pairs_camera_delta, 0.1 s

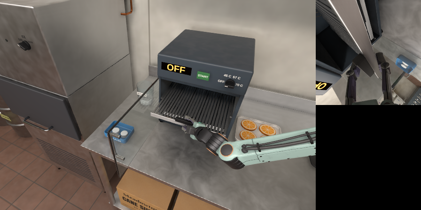R 107 69 657, -24 -17 96, -25 96 11, 30. Camera 642, 1 -78 -63

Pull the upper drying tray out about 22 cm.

position x=-23 y=+30 z=-36 rotation rx=+0.7 ry=-0.5 rz=-0.4 grip=-10
